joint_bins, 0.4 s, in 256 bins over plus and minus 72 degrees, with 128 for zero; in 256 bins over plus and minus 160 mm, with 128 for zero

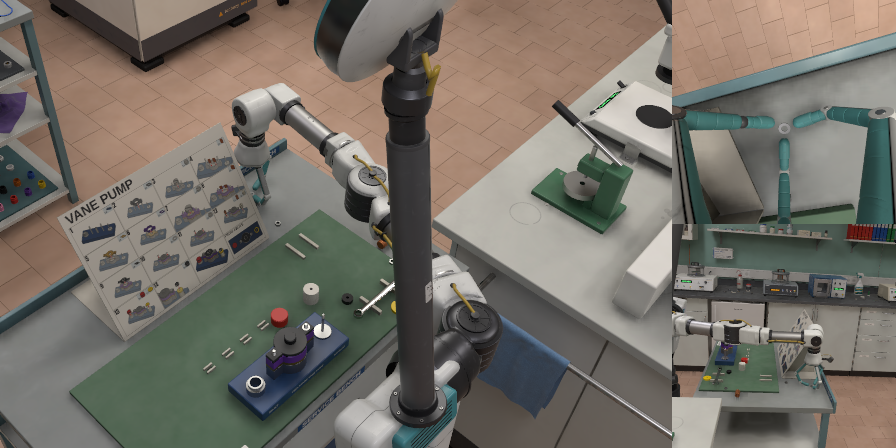R joints 103 27 -90 21 -89 89 -52, 810 -347 -21, 5 2 -100, -70 -72 -5, 28, tips 0 -20 168, 18 10 168, -17 10 167. Torso joints 211. Camera -281 596 1375, 45 -53 -72, -73 -68 5

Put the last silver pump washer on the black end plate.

128 128 128 128 128 128 128 25 128 132 128 125 127 128 131 126 128 128
